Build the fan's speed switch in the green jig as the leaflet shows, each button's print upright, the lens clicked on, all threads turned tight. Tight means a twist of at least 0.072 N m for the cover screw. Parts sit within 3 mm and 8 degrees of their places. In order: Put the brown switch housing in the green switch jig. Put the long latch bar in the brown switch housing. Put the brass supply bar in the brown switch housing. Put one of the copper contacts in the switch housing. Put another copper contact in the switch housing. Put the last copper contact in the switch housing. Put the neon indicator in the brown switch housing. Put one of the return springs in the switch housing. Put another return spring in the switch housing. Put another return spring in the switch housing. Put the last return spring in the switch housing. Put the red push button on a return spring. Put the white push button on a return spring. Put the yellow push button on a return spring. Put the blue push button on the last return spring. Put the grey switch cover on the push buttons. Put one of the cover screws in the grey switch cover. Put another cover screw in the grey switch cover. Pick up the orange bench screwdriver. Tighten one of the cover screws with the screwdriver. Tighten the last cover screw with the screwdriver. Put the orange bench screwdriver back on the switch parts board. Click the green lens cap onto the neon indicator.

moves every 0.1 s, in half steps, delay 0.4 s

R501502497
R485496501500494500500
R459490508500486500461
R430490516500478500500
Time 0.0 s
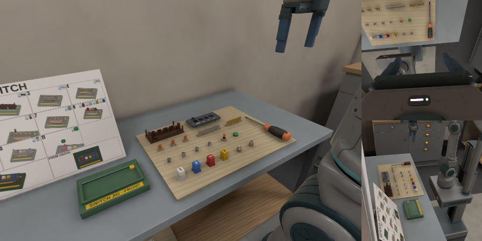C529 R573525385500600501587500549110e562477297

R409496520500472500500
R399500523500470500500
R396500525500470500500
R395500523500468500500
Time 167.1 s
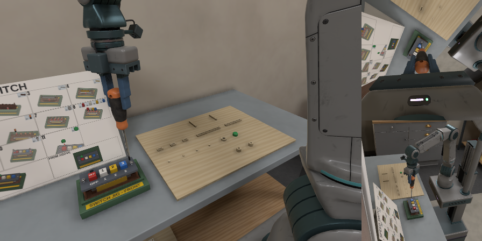C529 R460547353498600497595501469031e535479304

R498500496500390500500
R499502494501390502500
R502502495501390502500
R503500494501390502500
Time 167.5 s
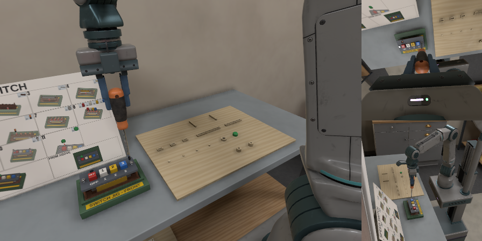C529 R460547353500600498587501549031e534479304

R502500495501388502500
R503500494503388501500
R504500495503390501500
R504500495501390502500
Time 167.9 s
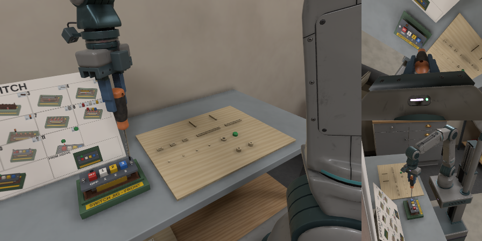C529 R459547352501600499523501597031e534479305

R504500495500390500500
R504500495500390500500
R505500497501390502500
R506500499501388502500
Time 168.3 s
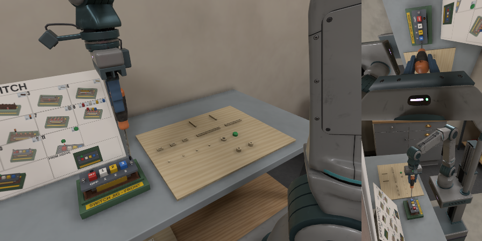C529 R460547351500600501444499583031e536479305

R506500499501388502500
R504500498501390502500
R504500500501390502500
R503500501501396502500
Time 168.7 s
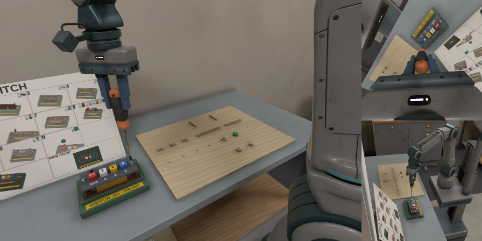C529 R460547351499600501401499515031e537479305

R503504501500430500500
R502504499500468500500e496502518
R501502497500488500500e504502525
R502500499500492500500e507504530
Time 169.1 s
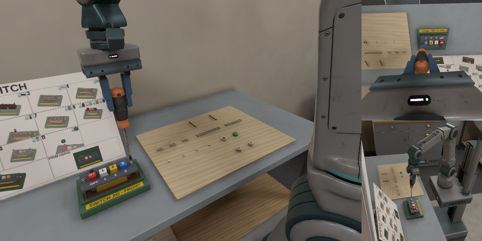C529 R461546351497600501422498437031e539478305

R502502499502490499500e507504535
R501504497500488500500e509506538
R502500499500490500500e513506543
R502496499501490502500e514506540
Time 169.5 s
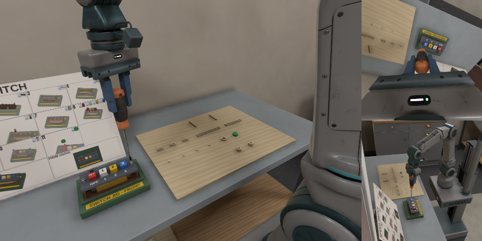C529 R461547352497600500440499420031e540478307

R502496499501490502500e512506537
R503500496500490500500e507506535
R503500496500490500500e507508535
R503500496500490500500e508508537
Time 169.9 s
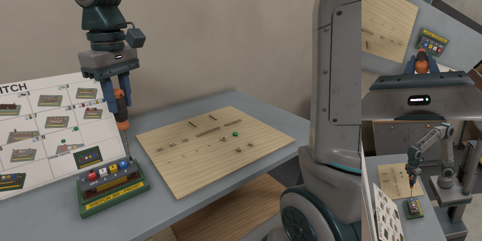C529 R461547352498600501446499416031e543479313

R504500498500490500500e507510539
R502500499500490500500e508510541
R502500499500490500500e507512539
R502500499500490500500e507512539
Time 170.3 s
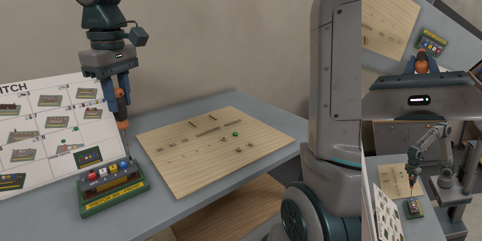C529 R461547352497600501453499412031e545480317

R502500499500490500500e506512537
R504500498500490500500e506512537
R503500496500490500500e506514537
R503502496500490500500e506514537
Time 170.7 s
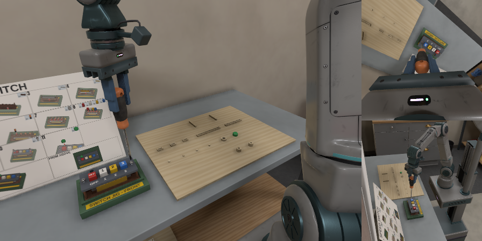C529 R461547352497600500460499409031e547481323

R502502499500490500500e504514538
R502500499501490502500e504514534
hold
hold
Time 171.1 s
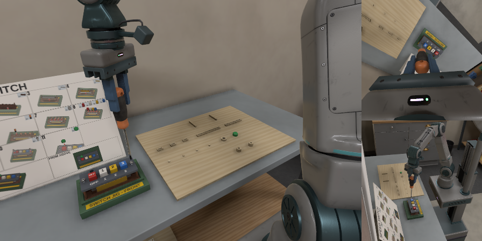C529 R461546352497600500467499406031e549483329

hold
hold
hold
hold
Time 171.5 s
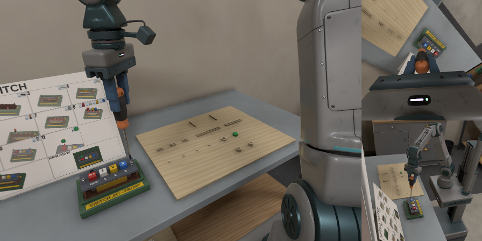C529 R461547352497600500472499404031e551485333

R504500498
R505500497
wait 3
R501504493e496508518
R500508491e497510524
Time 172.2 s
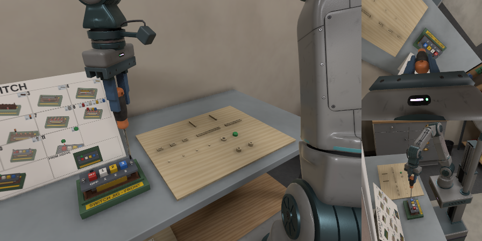C529 R461547352497600500472499404031e551485333

R501508493e495512525
R500506496e498512526
R501510497e497514529
R502514499500508500500e497514529
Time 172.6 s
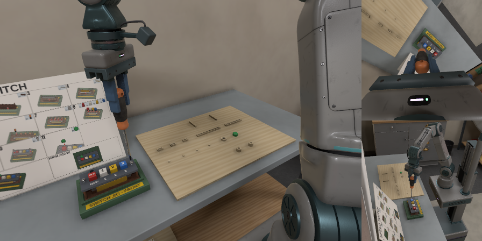C529 R461547351497600500472499404031e551485334

R503514496500546500500e493504504
R502514495500586500500e485486467
R501516493501606497500e477476442
R499516494499612498500e471478439
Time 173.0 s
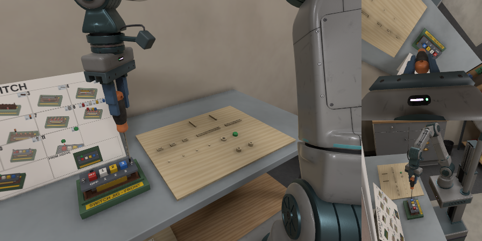C529 R461548351497600500471499404031e551486337

R500516496497612499500
R500516496497612499500
R500516496497612499500
R500516496497612499500
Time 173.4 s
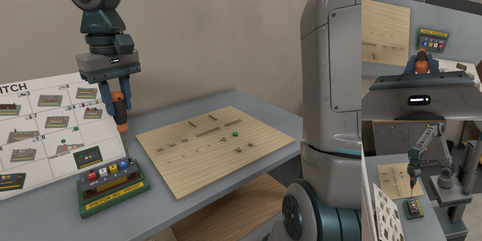C529 R461548350497600503421499439031e549483330

R499516498496612500500
R499516498496612500500
R499516498496612500500
R499516498494612501500
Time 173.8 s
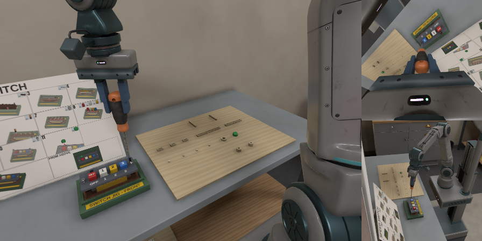C529 R460548350498600504400498507031e545480319

R499516498494612501500
R499516498494612501500
R499518498495612503500
R499518498495612503500
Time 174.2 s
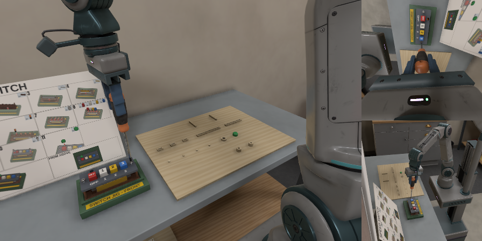C529 R459548351501600504446497584031e542480316

R499518498495612503500
R499518498495612503500
R501518497496612505500
R501518497496612505500
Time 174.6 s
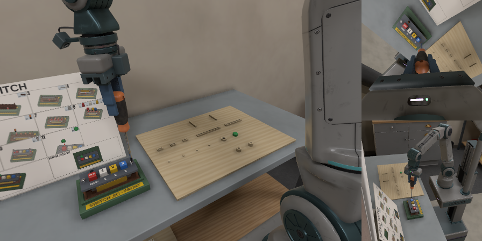C529 R459548351502600502526498597031e540480315

R501518497497612504500
R501520497497612504500
R501520497498612505500
R503520496498612505500
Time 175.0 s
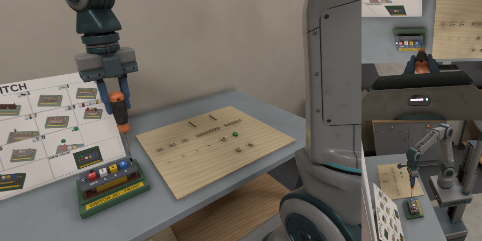C529 R460548352502600500583498555031e539480314

R501520497499612503500
R501520497499612503500
R501520497499612503500
R502520495499612503500
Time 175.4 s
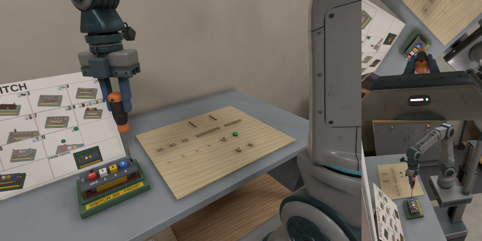C529 R461548352500600499594500466031e539479312

R500522496500612500500
R500522496500604500500
R501522497498566501500
hold
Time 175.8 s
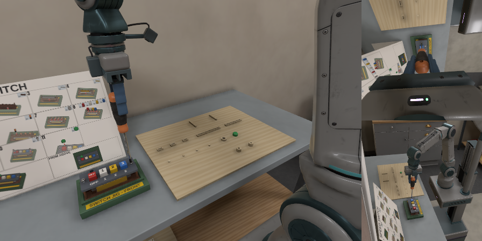C529 R461548351497600499539501408031e540479309

hold
R499522498499502498500
hold
hold
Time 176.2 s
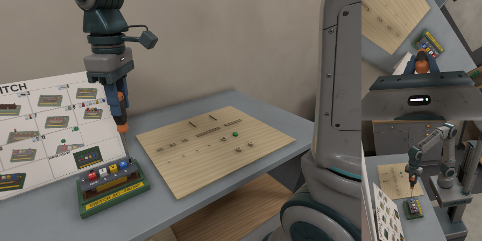C529 R461548351496600501480500402031e541478307

R502512499499492498500
R501502497500486500500
R501492497500490500500
R502486499500488500500
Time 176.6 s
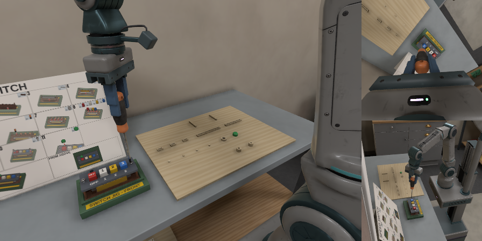C529 R461548351497600501480500402031e541478307

R501488502500452500500
R501496502500412500500
R498500501500394500500e495504525
R498502501500392500500
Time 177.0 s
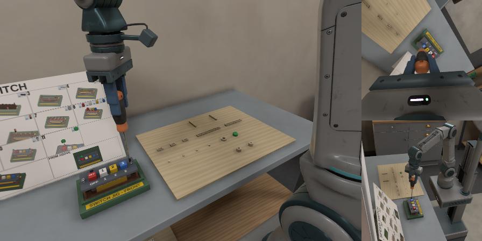C529 R461547351497600501487500401031e541479307

R499502503500390500500
R498502501500388500500
R499502498500390500500
R499502498500390500500
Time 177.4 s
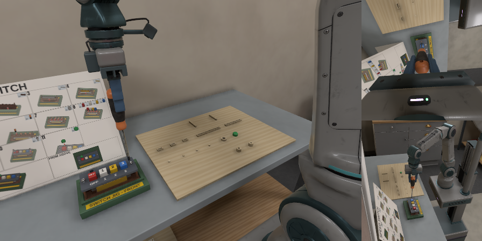C529 R460546351497600499548501413031e541479309

R499500498500390500500
R496502497500390500500
R498502496500390500500
R500500496502388499500
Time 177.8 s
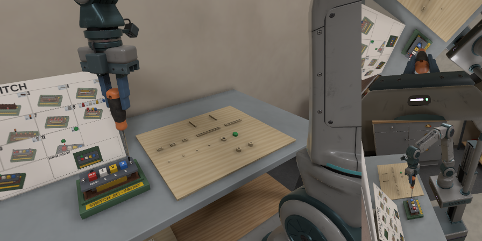C529 R460546352499600498597501476031e540479311

R500500496500388500500
R499502494500390500500e500504522
R500502496500390500500
R502502495500390500500
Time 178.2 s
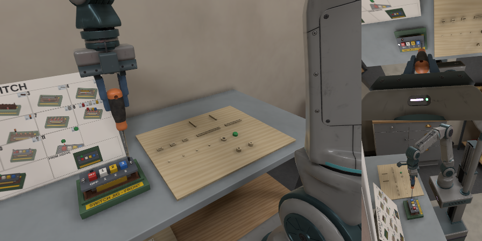C529 R459547352500600498583501555031e539480313

R503502494500390500500
R503502494500390500500
R504500495501390502500
R504500495500388500500e508504516
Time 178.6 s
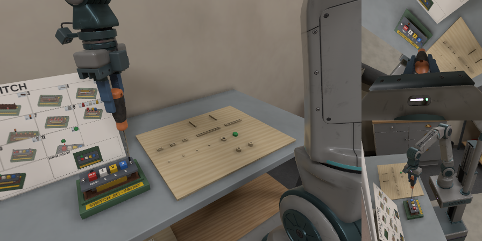C529 R459547351501600500515500599031e540480315

R506500495502388499500
R505502497502390499500
R505502497500390500500
R506502499500390500500e512504528
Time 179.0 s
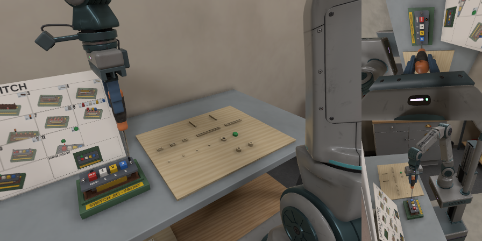C529 R459547350500600501438499578031e541480316

R507502501500390500500
R506500499500390500500
R504500500500388500500
R505502502500388500500
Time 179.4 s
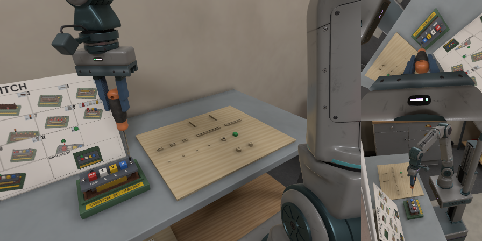C529 R460547350499600502400499507031e543480316

R505502502500390500500e524534598
R504502500500398500500e525558640
R504500503500436500500e515550607
hold
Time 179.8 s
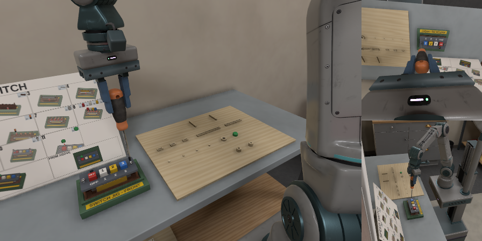C529 R461547350498600502421500439031e547481321

R499500494500496500500
R501500497
hold
hold
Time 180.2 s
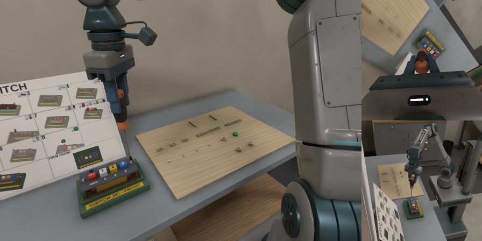C529 R461547352497600501479500402031e552489342

R504506498e497510515
R503512501e496516527
R503516501497500499500e495518530
R502514499498508501500e495518530
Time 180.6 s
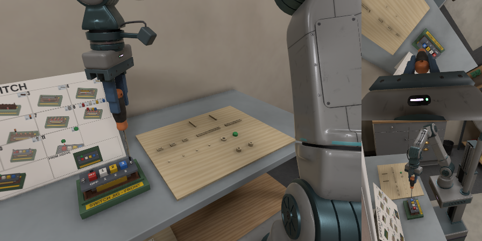C529 R461547351497600500479500402031e552489343

R503510496500546500500e495512516
R502508495500586500500e492490480
R499508494499606498500e484468443
R499508494499612498500e478460426
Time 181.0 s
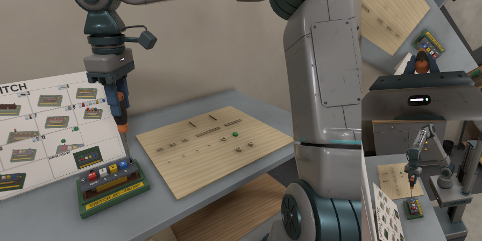C529 R461549352497600500479499402031e552491346

R499508494499612498500e476468431
R499508494499612498500e474480446
R497508495499612498500e474488459
R498508496499612498500e475492473
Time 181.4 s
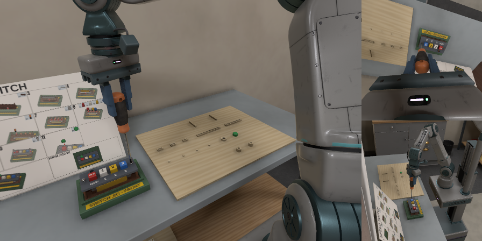C529 R461549351498600501426499433031e551488341

R498506496497612499500e478496484
R499506498497612499500
R498506496497612499500
R498506496497612499500
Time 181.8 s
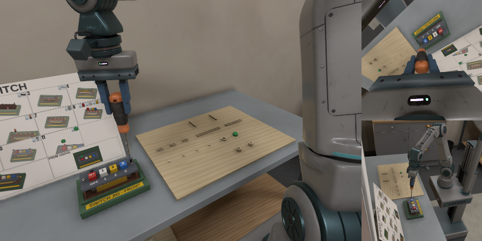C529 R460549351499600502400499510031e547482326

R499506498498612501500
R499506498498612501500
R499504498497612499500
R500504500496612500500
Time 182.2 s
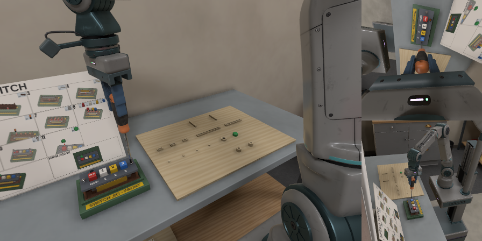C529 R459549351501600502440499580031e543481320

R502504499496612502500
R504504498498612501500
R501504497498612501500
R504504498498612501500e498502505
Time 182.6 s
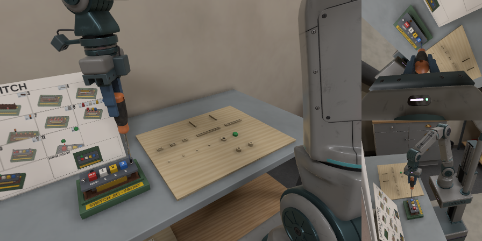C529 R459549352502600500518499598031e540480318

R504504498498612501500
R504504498498612501500
R503504496498612501500
R504502495499612503500
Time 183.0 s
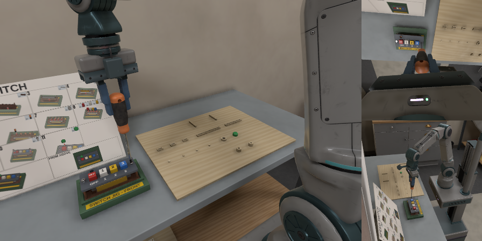C529 R459549352501600499579500562031e539480315

R503502494499612503500
R503502494498612501500
R502502495498610501500
R502502495498610501500
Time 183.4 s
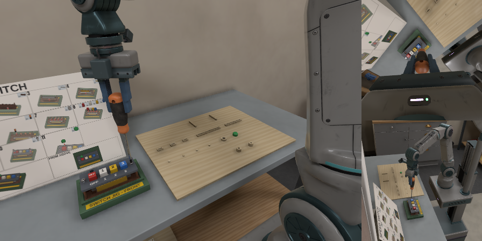C529 R460549353500600498596500474031e540480314

R501502493500612500500
R501502493500604500500
R502502495499564503500
R503502496498524501500
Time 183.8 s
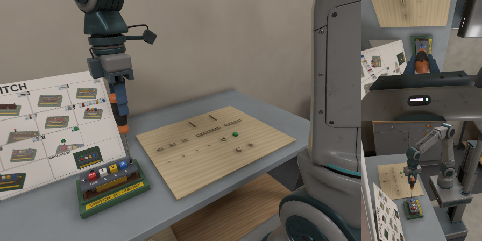C529 R461549352498600499546500411031e540479310

R501502497498504501500
hold
R501502497498498501500
R502500499498492501500
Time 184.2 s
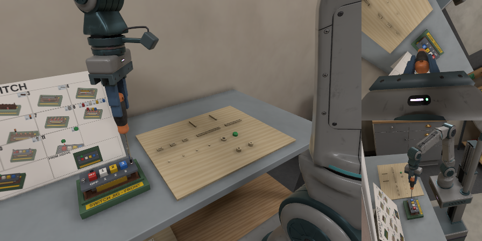C529 R461549351497600500488500401031e541479308

R502498499500486500500
R504490498500490500500
R504484498500488500500
R501488502501454502500
R499498503501414502500
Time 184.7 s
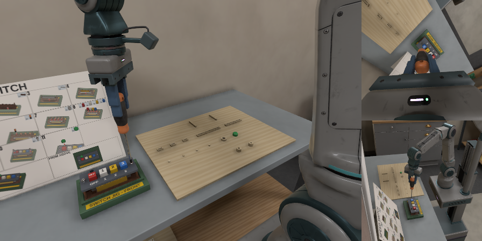C529 R461549351497600500490500401031e541479309

R498502501500394500500
R500500500500390500500
R500500500500390500500e496506527
R498500501500390500500
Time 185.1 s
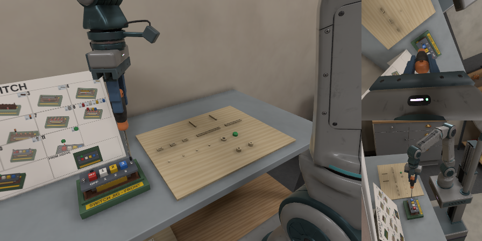C529 R461547352497600500508500400031e541479308

R498502501498390501500
R496502497498388501500
R498500496501388502500
R498500496501390502500
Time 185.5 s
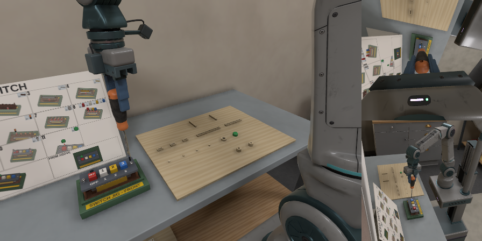C529 R461547352498600498578500437031e540479311

R498500496500390500500
R498500496500390500500
R500502496500390500500
R501502493501390502500e501504524
